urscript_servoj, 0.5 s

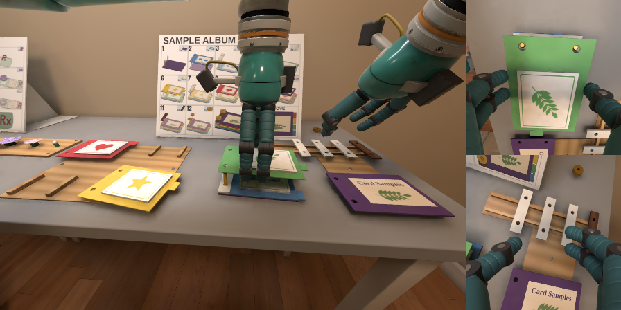R joints 83 75 -77 135 -132 78 -17, 464 -226 93, 59 -7 -80, 17 -96 21, 50, tips 0 -34 146, 12 33 147, -12 33 147. L joints 89 23 -67 89 80 -95 -108, 423 -53 55, -1 -1 -100, 98 -18 -1, 86, tips 0 56 145, 12 -48 147, -12 -47 147. Torso joints 472. Base. Head -3 30. Camera 198 -5 188, 87 -4 -50, -5 -100 0
servoj([1.4499, 1.3139, -1.3447, 2.3585, -2.3001, 1.3635, -0.2958]) # right
rq_move(155) # right
set_thumb([0.000, -0.034, 0.146]) # right
set_index([0.012, 0.033, 0.147]) # right
set_middle([-0.012, 0.033, 0.147]) # right
servoj([1.5547, 0.3979, -1.1619, 1.5571, 1.4012, -1.6517, -1.8835]) # left
rq_move(81) # left
set_thumb([0.000, 0.056, 0.145]) # left
set_index([0.012, -0.048, 0.147]) # left
set_middle([-0.012, -0.047, 0.147]) # left
set_torso([0.472])
set_base([0.000, 0.000, 0.0000])
set_head([-0.0518, 0.5224])

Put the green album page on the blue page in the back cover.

servoj([1.4502, 1.3137, -1.3446, 2.3576, -2.2998, 1.3633, -0.2960]) # right
servoj([1.5104, 0.3827, -1.1964, 1.5387, 1.3542, -1.6093, -1.8967]) # left
rq_move(104) # left
set_thumb([0.000, 0.050, 0.146]) # left
set_index([0.012, -0.042, 0.146]) # left
set_middle([-0.012, -0.040, 0.146]) # left
set_base([0.000, 0.000, 0.0001])
